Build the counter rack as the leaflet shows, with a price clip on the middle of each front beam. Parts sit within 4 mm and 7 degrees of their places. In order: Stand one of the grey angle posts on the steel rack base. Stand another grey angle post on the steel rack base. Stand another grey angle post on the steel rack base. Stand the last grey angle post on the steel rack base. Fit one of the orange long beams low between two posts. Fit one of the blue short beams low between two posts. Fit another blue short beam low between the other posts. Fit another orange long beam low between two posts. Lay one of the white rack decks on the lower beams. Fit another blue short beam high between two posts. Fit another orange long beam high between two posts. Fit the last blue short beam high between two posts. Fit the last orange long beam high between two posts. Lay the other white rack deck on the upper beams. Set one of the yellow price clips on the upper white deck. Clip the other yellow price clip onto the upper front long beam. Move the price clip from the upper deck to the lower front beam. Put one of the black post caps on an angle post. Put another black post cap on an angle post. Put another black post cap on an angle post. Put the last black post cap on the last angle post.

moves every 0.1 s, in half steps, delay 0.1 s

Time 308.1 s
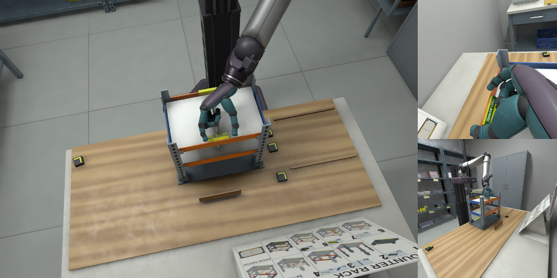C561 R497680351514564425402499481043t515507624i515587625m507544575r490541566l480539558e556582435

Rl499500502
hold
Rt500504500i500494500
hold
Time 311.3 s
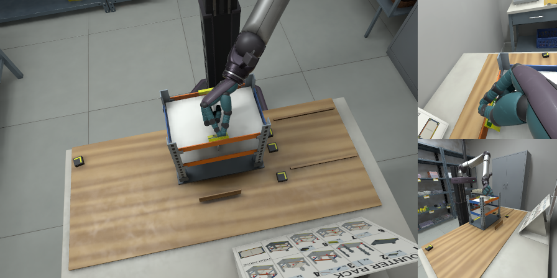C561 R498676351514564425402499481000t515541625i517552626m507544572r491540564l478539557e556578437

Rt501505498m500500497r500500497l500501498
Rr500501498l500501498
Rr500501499
Rt500504498m500500499r499501499l501500500
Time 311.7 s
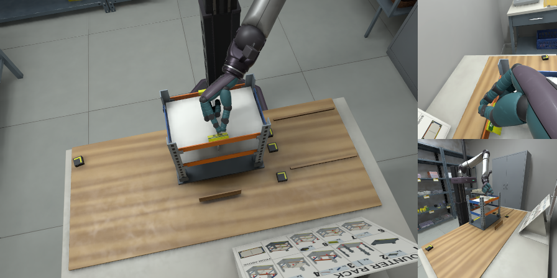C561 R497672351514564425402499481000t515541624i517552626m507544569r490541561l478540555e556574438

R497500501502500501500t500504499i501496499
R497498495509500503500t500495500i500506501m500500501r500500501l501499501
R497496489520500504500t500479501i499523502m500500504r500499503l500500502
R499496483530500506500t500468500i498533500m500500506r500499505l500500503
R498496480534500507500t500472500i498530500r500499503l500500503
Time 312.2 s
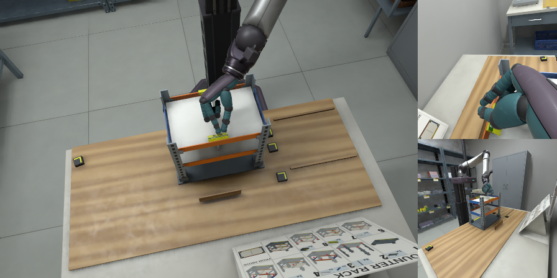C561 R497672350513568428402499481000t515534625i517556627m507544570r490541562l479540556e557575439

R501496479535500508500t500484499i499519497r500500502
R500494481534500507500i500507498r500500501
R502494482534500507500t500499500l500499501
R499496483532500506500
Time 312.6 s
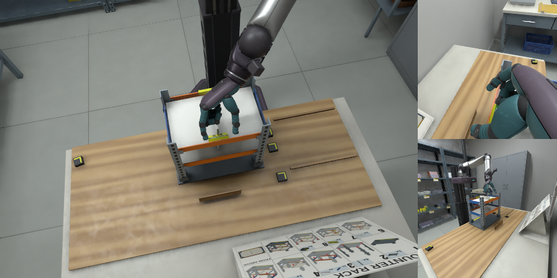C561 R498672347510582443402499480043t515508624i515587626m507544574r490540565l479540559e564582442

R497502484527500507500
R496506486523500506500
R496508492516500503500
hold
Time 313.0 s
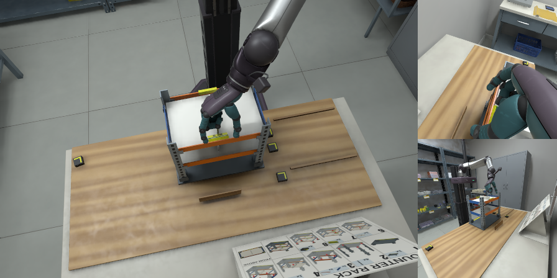C561 R498673345507591458402498480043t515507625i515586626m507544574r490540566l478539559e565589440

hold
hold
R497502509488500498500
R497508516477500494500
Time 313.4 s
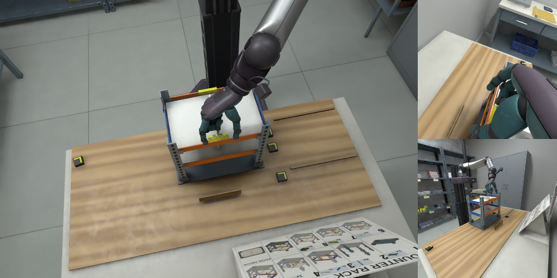C561 R498673344507592461402499480043t515507625i515586626m507544574r490540566l478539559e565590440

R496512524466500493500
R496512526463500492500
R494514525461500491500
R494514525461500491500
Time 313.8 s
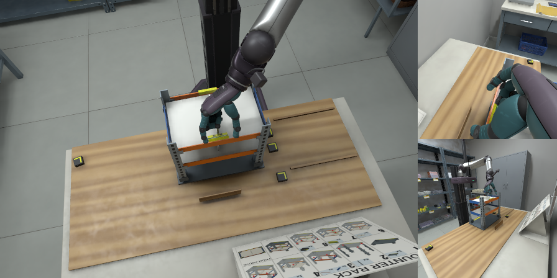C561 R498675347510584447402499480043t515507625i515586626m507544574r490540566l478539559e565586441

R494514525463500492500
R497514522465500492500
R499526516472500495500
R499536508482500496500
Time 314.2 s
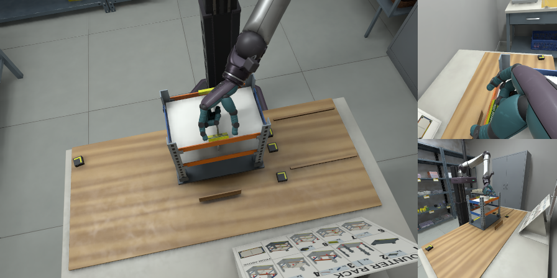C561 R497677350513570429402499481043t515507625i515586626m507544574r490540566l478539559e556577437

R498532506
hold
R501514503499500497500
Rl499500502
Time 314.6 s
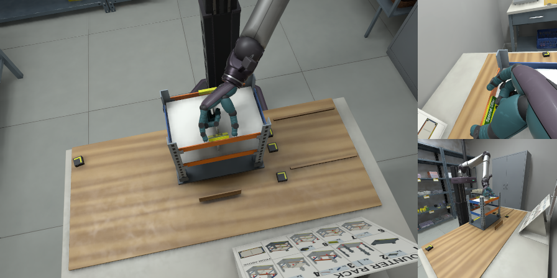C561 R497680351514564425402498481043t515507625i515586626m507544574r490540566l480539558e553580434

hold
Rt500504500i500496500
hold
Ri500496500
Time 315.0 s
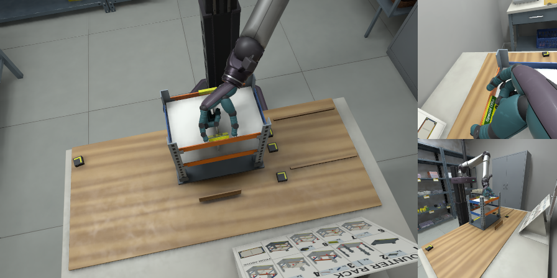C561 R497680351514565425402499481040t515509625i515585626m507544574r490540566l480539558e553580434

Rt500503500i500495500
Rt500503500l498500502
Rt500503500i500495500r501500500
Rt500503500i500495500
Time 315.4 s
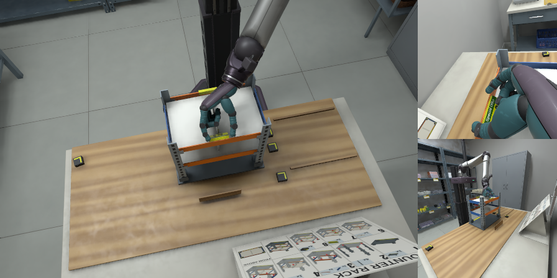C561 R497680351514565425402499481034t515513625i515579626m507544574r490540566l480539558e553580434

Rt500504500i500495500
Rt500504500i500494500
Rt501504500i500494500
Rt500505500i500494500
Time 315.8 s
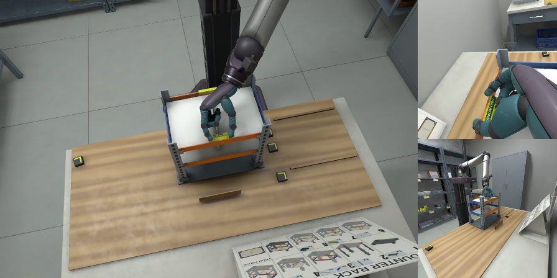C561 R497680351514565425402499481025t515518625i515572626m507544574r491540566l480539558e553580434

Rt500505500i500494500
Rt500505500i500494500
Rt500505500i500494500
Rt500505500i500494500
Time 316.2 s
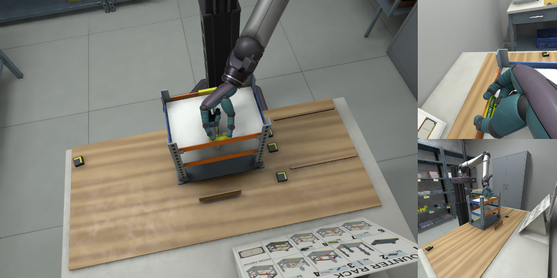C561 R497680351514565425402499481017t515523625i515565626m507544574r491540566l480539558e553580434

Rt500506500i500494500
Rt500506500i501494500
Rt500506500i501493500
Rt500505500i501493500
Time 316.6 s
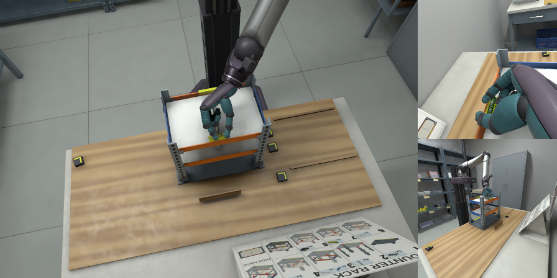C561 R497680351514565425402499481005t515530625i516557626m507544574r491540566l480539558e553580434

Rt500506499i501493499
Rt500506500
Rt500505500
R499508502t500504500
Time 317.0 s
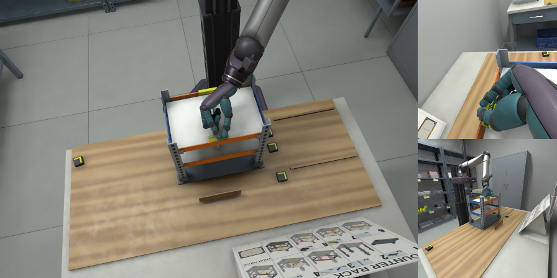C561 R497680351514565425402499481000t515536625i517550625m507544574r491540566l480539558e553580434

R499490502t500506500
R499470504e503478511
R499452504t500506498i500495498m500500499l498500500e503466518
R497446508i501494498m500500497r499500498l499500498e502462520
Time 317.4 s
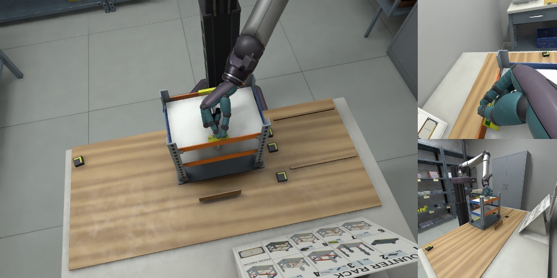C561 R497678351514564425402499481000t515540625i517552626m507544574r491540566l479539560e553578434

R498462506r499500497l501500497e500472513
Rm500500497r499500497l501501497e500488506
R497494501m500500497r500500497
Rr500501498l500501498
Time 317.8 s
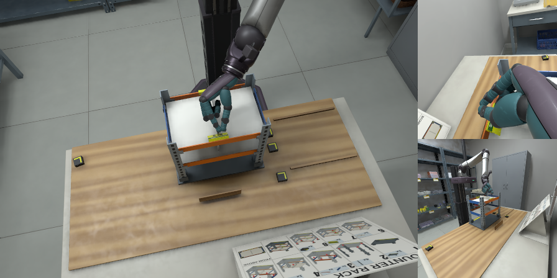C561 R497672352514564424402499481000t515539624i517551625m507544571r490540563l479540556e554573437

Ri500496499m500500498l500500499
hold
Ri501496499
R497500497506500502500t500501499i500499499
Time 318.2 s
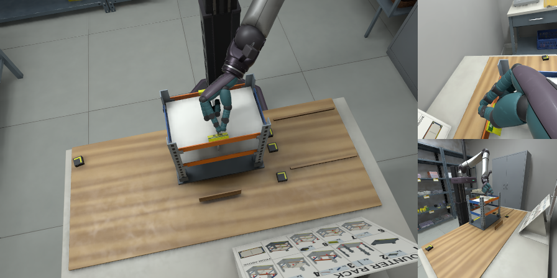C561 R497672352514563424402499481000t515539624i517551625m507544568r490541561l479540555e553573437

R497500491518500504500t500488501i499515502m500500503r500500502l500500502
R497500482530500506500t500473500i498528502m500500505r500499503l501498503
R501500477540500507500t500470500i498535501m500500505r500498503
R502498475544500508500i499525498r500500502l500499502
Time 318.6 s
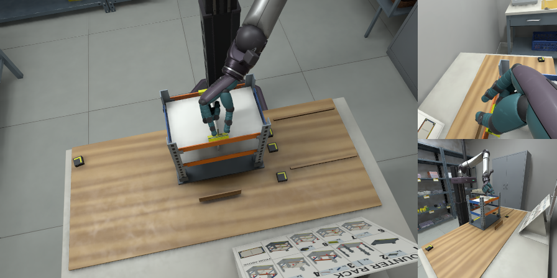C561 R497673349512574434402499481027t515517625i515574628m507544573r491540564l479539558e558576439

R505496472544500508500r500500502
R504496476541500510500t500497500
R503498480537500508500i500501499l500501501
R498500487527500507500
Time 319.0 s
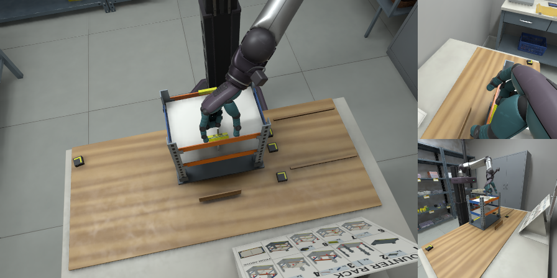C561 R498673346509588453402499480043t514507625i515586626m507544574r491540566l479539559e566588442

R497500495516500503500
hold
hold
hold
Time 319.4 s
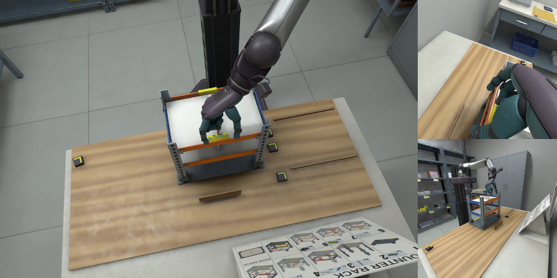C561 R498673345507592461402499480043t515507625i515586625m507544574r491540566l479539560e566593441

hold
R496504507488500498500
R495508515477500494500
R495512521466500493500
R494514525463500492500
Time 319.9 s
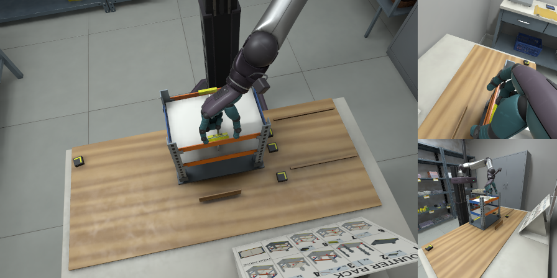C561 R498674345508588454402499480043t515507625i515586625m507544574r491540566l479539560e567592441

R494516525461500491500
R492516525461500491500
R494514523462500494500
R497514520464500494500
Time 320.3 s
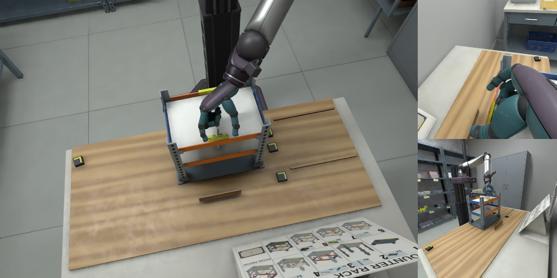C561 R497677349512575435402499481043t515507625i515586625m507544574r491540566l479539560e559580439

R501524515472498495500
R501534509483498494500
R499530504
hold
